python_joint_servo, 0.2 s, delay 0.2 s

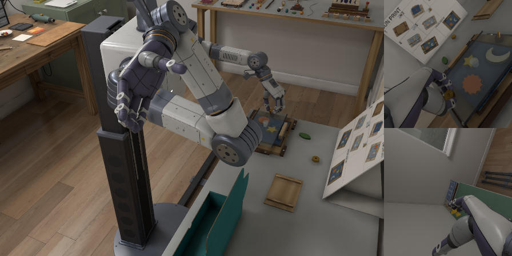R joints 79 13 14 131 108 107 -96, 301 -534 644, 66 -75 5, -62 -58 -53, 96, tips 15 -12 123, 21 106 124, 4 106 125, -13 107 122, -28 104 102. L joints -23 55 11 114 65 -54 -17, 416 385 51, 1 0 -100, -89 45 -1, 17, tips 18 -32 123, 25 -62 124, 5 -66 125, -10 -43 56, -22 -42 51. Torso joints 719. Base. Camera 524 -985 940, -27 76 -59, 95 31 -3
right.servo_j([1.384, 0.225, 0.245, 2.288, 1.882, 1.864, -1.669])
right.gripper.move(0.096)
right.move_thumb(0.015, -0.012, 0.123)
right.move_index(0.021, 0.106, 0.124)
right.move_middle(0.004, 0.106, 0.125)
right.move_ring(-0.013, 0.107, 0.122)
right.move_little(-0.028, 0.104, 0.102)
left.servo_j([-0.395, 0.953, 0.199, 1.994, 1.127, -0.949, -0.296])
left.gripper.move(0.017)
left.move_thumb(0.018, -0.032, 0.123)
left.move_index(0.025, -0.062, 0.124)
left.move_middle(0.005, -0.066, 0.125)
left.move_ring(-0.010, -0.043, 0.056)
left.move_little(-0.022, -0.042, 0.051)
torso.move(0.719)
base.move(0.000, 0.000, 0.000)

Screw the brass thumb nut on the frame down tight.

right.servo_j([1.384, 0.225, 0.244, 2.288, 1.881, 1.864, -1.670])
left.servo_j([-0.394, 0.955, 0.199, 1.990, 1.134, -0.950, -0.304])
left.gripper.move(0.029)
left.move_thumb(0.018, -0.024, 0.124)
left.move_index(0.025, -0.069, 0.124)
left.move_middle(0.006, -0.072, 0.125)
left.move_ring(-0.010, -0.042, 0.058)
left.move_little(-0.021, -0.041, 0.051)
